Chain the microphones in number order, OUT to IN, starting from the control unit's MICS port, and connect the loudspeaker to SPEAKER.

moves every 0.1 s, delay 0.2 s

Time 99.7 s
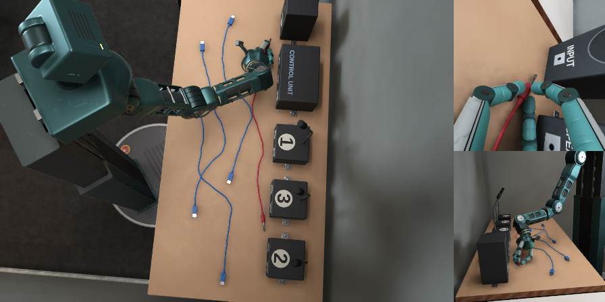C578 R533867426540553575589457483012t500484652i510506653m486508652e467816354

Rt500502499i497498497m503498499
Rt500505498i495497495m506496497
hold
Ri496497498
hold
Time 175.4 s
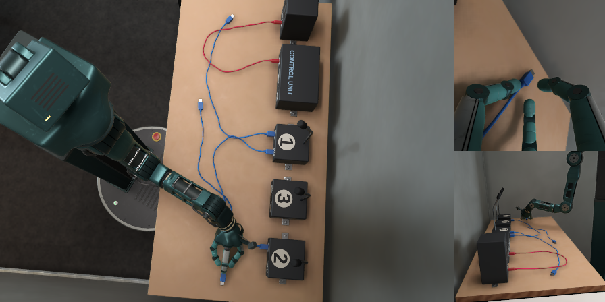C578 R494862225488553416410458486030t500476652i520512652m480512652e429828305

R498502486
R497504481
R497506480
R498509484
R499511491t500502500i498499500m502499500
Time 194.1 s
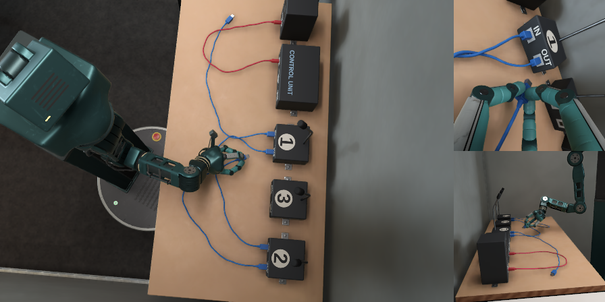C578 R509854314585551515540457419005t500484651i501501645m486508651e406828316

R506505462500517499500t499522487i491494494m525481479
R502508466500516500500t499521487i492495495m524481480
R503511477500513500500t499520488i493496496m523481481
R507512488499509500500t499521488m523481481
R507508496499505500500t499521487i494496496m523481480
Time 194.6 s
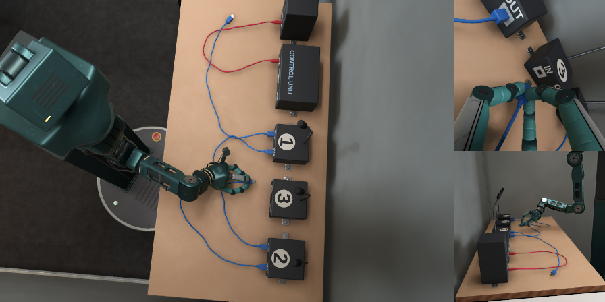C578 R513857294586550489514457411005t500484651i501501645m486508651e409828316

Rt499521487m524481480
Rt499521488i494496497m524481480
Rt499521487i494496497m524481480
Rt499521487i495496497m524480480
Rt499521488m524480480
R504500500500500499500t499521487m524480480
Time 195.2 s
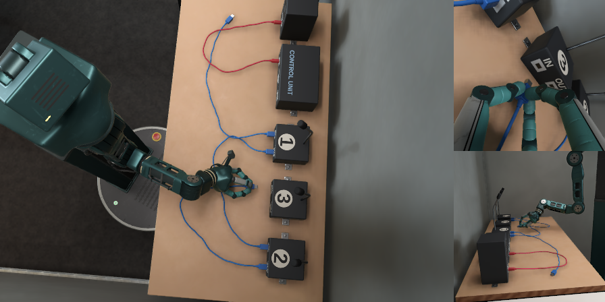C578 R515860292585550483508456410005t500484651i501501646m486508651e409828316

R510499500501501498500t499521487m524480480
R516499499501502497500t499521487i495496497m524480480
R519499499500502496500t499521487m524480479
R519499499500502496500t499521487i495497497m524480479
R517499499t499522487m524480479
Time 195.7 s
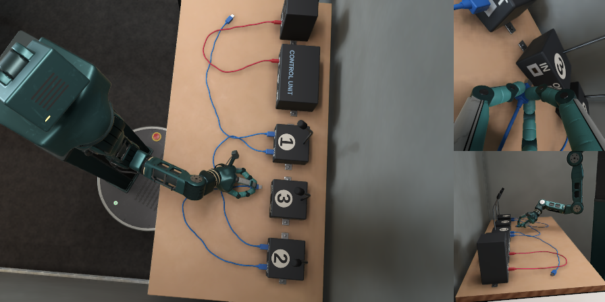C578 R520859291586547482505457410005t500484651i502501646m486508651e411828314

R513501499500501499500t499522487i496497498m524480480
R509502497t499522487i496497498m524480479
R505504497t499522487i496497498m524480479
R504504497t499522487i496497498m524479479
R504503497t499522486i496497498m524479479
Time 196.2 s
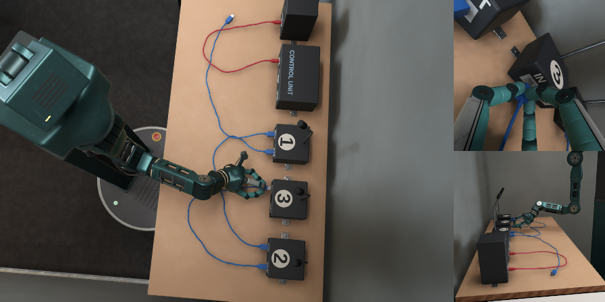C578 R527860290587544480502456410005t500484651i502501646m486508651e416829312

R506500498t499522486i497497498m524479479
R506500499t499522486i496497498m524479479
R505500500t499525484i493495495m527478475
Rt499527481i489493492m530476471
Rt499530479i486491489m533475467
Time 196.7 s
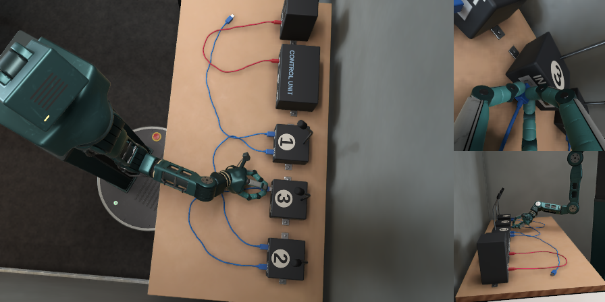C578 R529860290587544480502456410006t500484651i502501646m486508651e418829311

Rt499530479i486491490m532475467
R503500500t499529480i486491490m532475467
R506500500t499528480i487491490m532475467
R510500499t499528480m532475467
R514500499t499528481i487492491m532475468
R516500499t499529480i488492491m532475467
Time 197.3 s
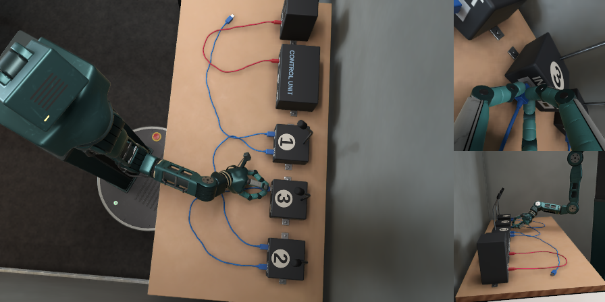C578 R529860290587544480502456410005t500485650i501501646m487508650e419829311

R518500499t500527483i478487479m533481473
R516499499
R516499499
R512500499
R504500499
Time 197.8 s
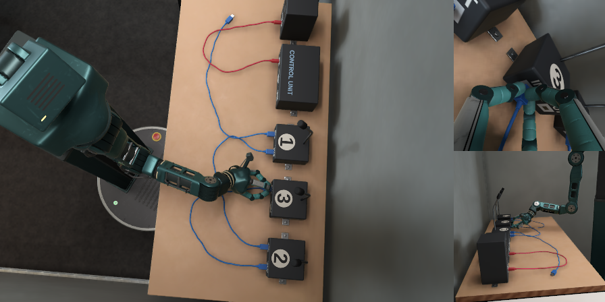C578 R531860290587545480502457410005t500484650i501501645m486508650e421829310

R500501500
R499501500
R498500500
hold
Rt500522487i483490485m528484479
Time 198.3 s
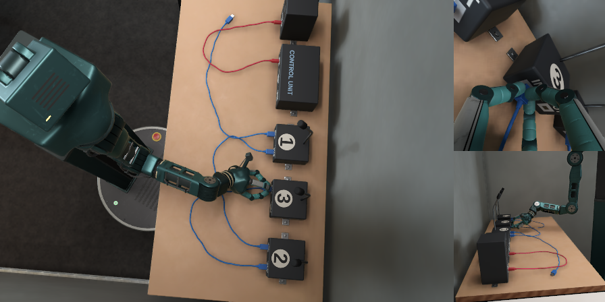C578 R531860290587544480502456410005t500484650i501501645m487508650e420829310

Rt500519490i487493489m524486483
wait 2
Rt500515492i490494492m519489488
R500500500t500505498i497498498m507496497
Rt500499500i501500500m499500500
Rt500499500i501501500
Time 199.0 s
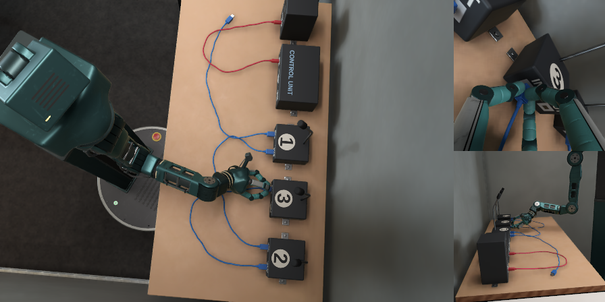C578 R531860290587544480502456410005t500484651i501501645m486508651e419829311

R497500500t500499499i502501500m499501499
R492499501t500498499i503502500m499501499
R485492501t500497500m498501500
R479483505500499500500t500498500m498501500
R478482521500496500500i505503502
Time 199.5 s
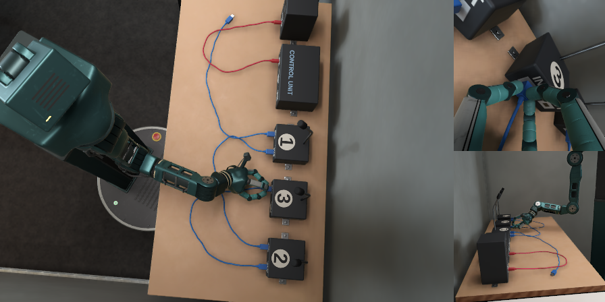C578 R528860290587544480502456410012t500480651i503502645m483510651e418829311

R480486538500493500500t500499501i511506505m498501501
R484493549500491500500i512507505m498501501
R487499553499491501500t500498501i510506504m498501501
R488502554499490501500i507504503
R488502555500490501500
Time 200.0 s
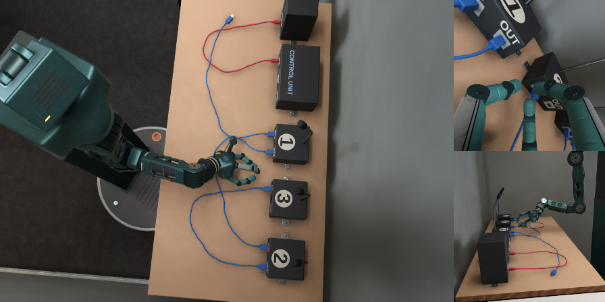C578 R519854306589545489511456411024t500478652i515508650m481511652e407828315

R487501554500490501500
R488501554500490501500
R488501554500490501500
R488501554500490501500
R488500554500490501500
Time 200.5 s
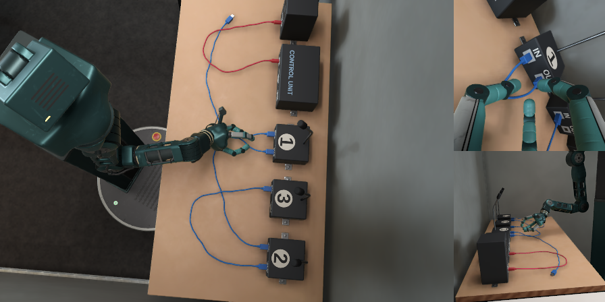C578 R513854335588547503526456414029t500477652i520511652m480511652e401827310

R488500554500490501500
R488500554500490501500
R488501554500490501500
R488501554500490501500
R488501554500490501500
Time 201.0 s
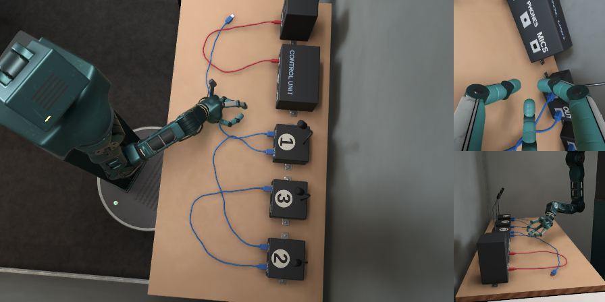C578 R507855363586548517541455420029t500477652i520511652m480511652e407828306

R488500554500490501500
R488500554500489501500
R488500554500490501500
R488500554500490501500
R488500554500490502500
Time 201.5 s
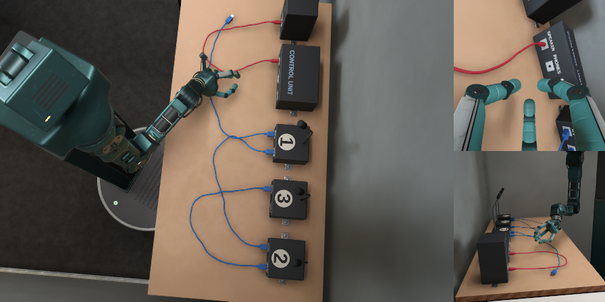C578 R501855391581549531554456429029t500477652i520511652m480511652e418829312

R488501553500490502500
R488502554500490501500
R488504554500490501500
R489505553500490501500
R489505552500490501500
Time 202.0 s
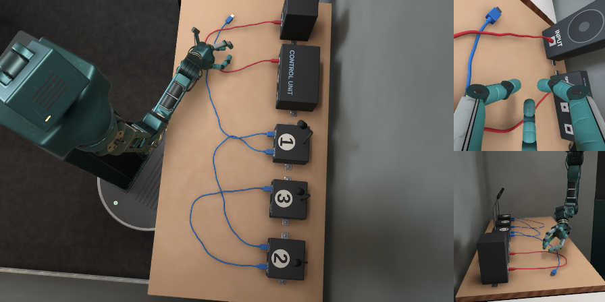C578 R494856420574551544566456439029t500477652i520511652m480511652e427827327

R489505550500490501500
R491507545499491502500
R496509535499494501500
R500511523500496501500
R501508510
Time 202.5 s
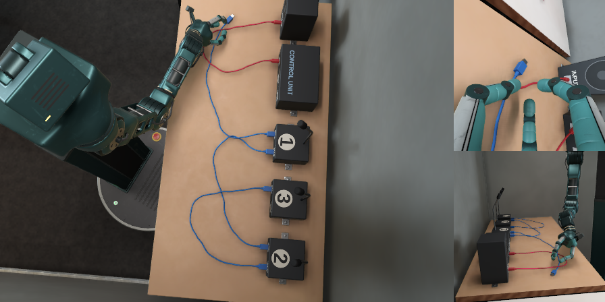C578 R489859446565553555576457451029t500477652i520511652m480511652e434820345

hold
R500500499500499500500
hold
hold
R508501507
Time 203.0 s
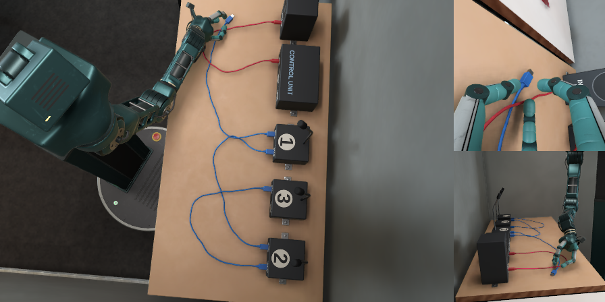C578 R490862450563553557577457453029t500477652i520511652m480511652e437817351

R516503514
R518507516
R513512512t500502500i498499500m501499500
R507512507t500507500i493496500m506496500
R503509502t500504500i498499500m502499500
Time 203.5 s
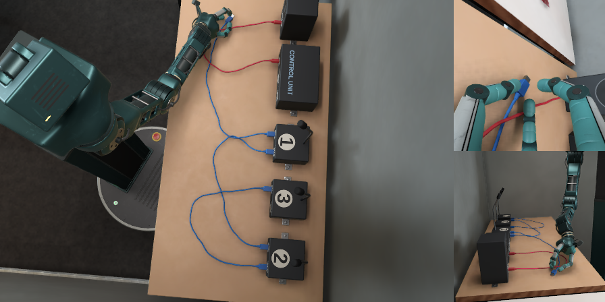C578 R495864455563553557577457453029t500477652i520511652m480511652e441812356

R501505500t500508497i489494495m511494495
Rt500519490i476486484m524486485
Rt500529482i466480472m534480473
Rt500529482m534480472
Ri481489484
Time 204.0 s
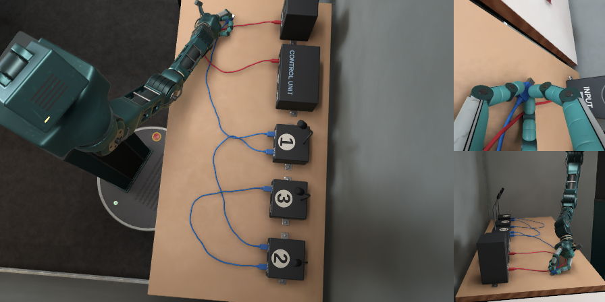C578 R497867456563553557577457453005t500483651i501501644m487508650e444808360

Ri483490486
R499502500m534480471
R498498500
R494493499
R484491499t500527483i485491488m532481474
R472493498t500521488i491495494m526485481
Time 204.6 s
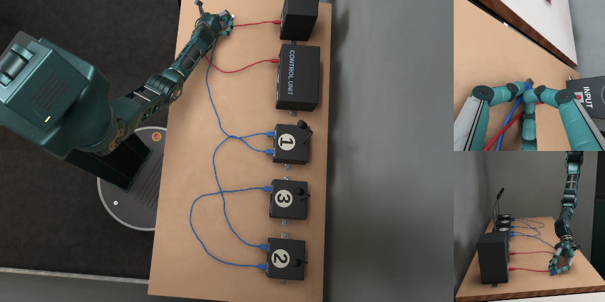C578 R496867456563553557578457453005t500484651i498499642m487508651e444808360

R460496497t500521489i492495495m525485482
R456498497
R460500498
R469500498
R482500499
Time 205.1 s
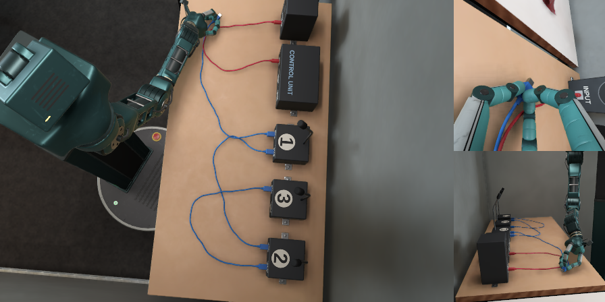C578 R481864455563553557578457453005t500484652i499499642m487508651e434815354

hold
hold
hold
hold
R501497491
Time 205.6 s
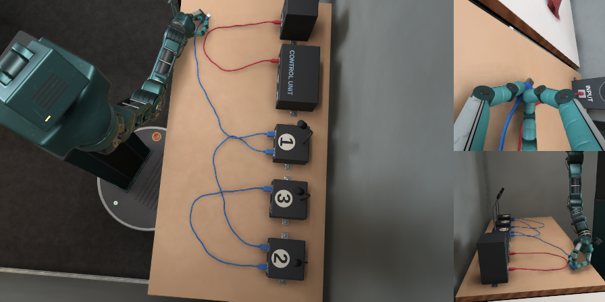C578 R473864455563553557577457453005t500484652i499499642m487508651e430818352

R502494481
R504491469500502500500
R505487463500505500500
R507487457500509499500t500522487i490494493m527484480
R510488455500512499500t500525484i487492490m530483476
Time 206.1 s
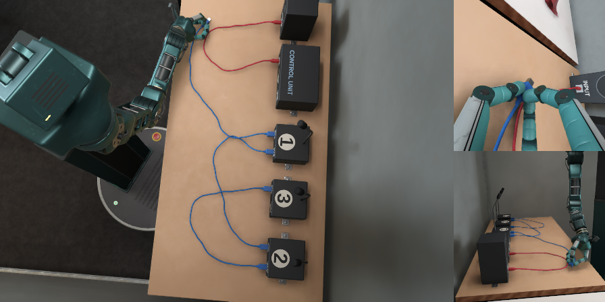C578 R474862448563553556577458453005t500484652i499499642m487508651e429821345

R513491455500514499500t500528482i484491487m533481473
R516492456501515499500t500529481i483490486m534480471
R520495456501515499500
R522497457500514499500
R523499457500514499500t500527483i485492488m532482474
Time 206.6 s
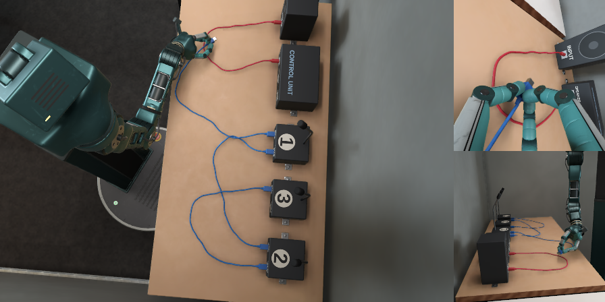C578 R479856425574552542566457438005t500484652i498499642m487508651e424827329

R523499457500515499500t500524485i489493491m529483478
R523498458500515499500t500520489i492496495m525486483
R524498459500514499500t500522488i491495494m526485481
R528500461500514499500t500520489i492496495m525485483
R532501464500514499500
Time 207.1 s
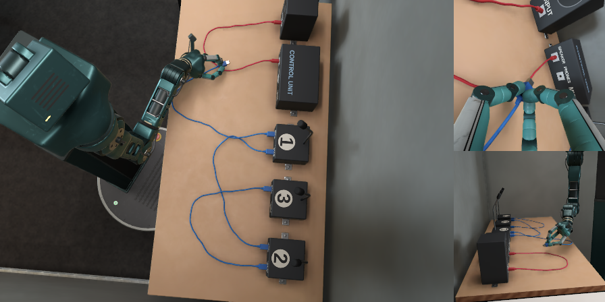C578 R491855402583551523547457423006t500484652i498499642m487508651e421828318

R537502469500515500500
R540504474500514500500t500521488i491495494m526485481
R541506479500513499500
R537507483500512499500t500523486i489494491m528483478
R529509489500510499500t500526484i487492489m531482475
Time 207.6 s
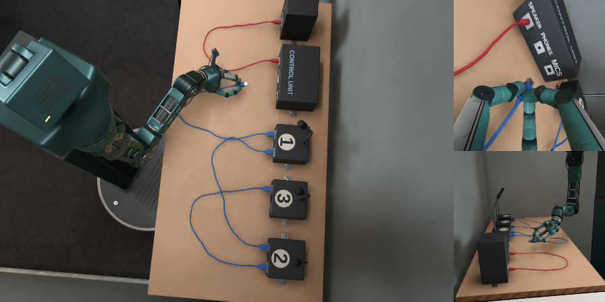C578 R508856384586551502527457414006t500484652i498499642m487508651e422828317

R521509494500507499500t500527483i485492487m532481473
R511507497t500524486i488493491m529483477
R503503499500501500500t500519489i494496496m523486483
Rt500519490m523486484
hold
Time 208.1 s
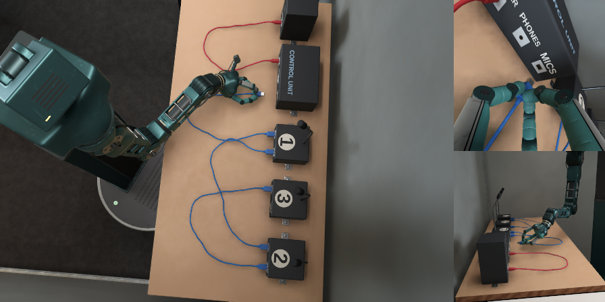C578 R522860378586549489513457411005t500484652i498499642m487508651e428827322

hold
hold
R511498500
R521496500
R526496500500500501500
R523498498t500518490i494497497m523487484
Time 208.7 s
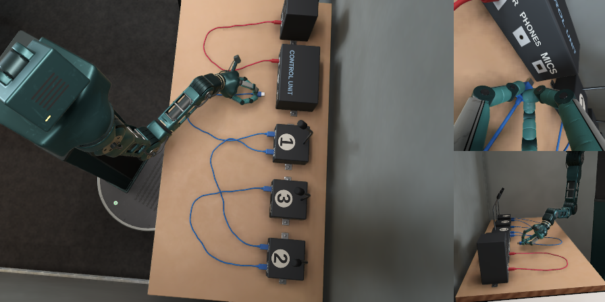C578 R523860378586550489513457411006t500484652i498499642m487508652e428827323

R516500498
R509502497
R504503497
R503503497
R505502499
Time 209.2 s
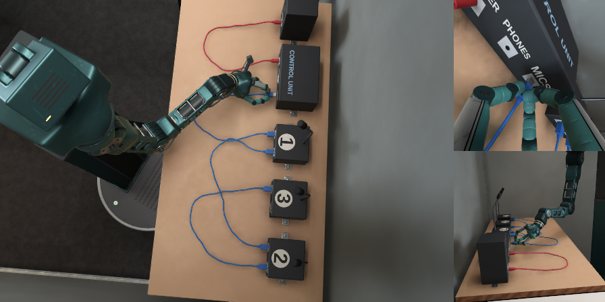C578 R533859377586550488513457411006t500484652i498499643m487508652e435826326

R507501499
R506500500
Rt500521488i492495494m525485481
Rt500519489i493496496m524486483
Rt500522487i490494493m527484480
